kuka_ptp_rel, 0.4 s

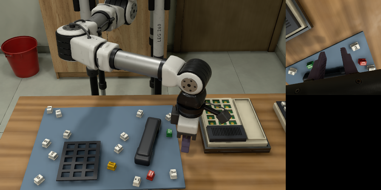R joints 25 98 -88 87 -81 93 -14, 775 187 84, 0 0 -100, 97 -24 0, 32. Torso joints 571. Base. Camera 1336 57 725, -77 2 -64, 2 100 0

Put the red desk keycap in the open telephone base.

PTP_REL {A1 5.96, A2 -1.29, A3 -1.08, A4 -5.61, A5 -1.22, A6 -0.41, A7 -3.57}
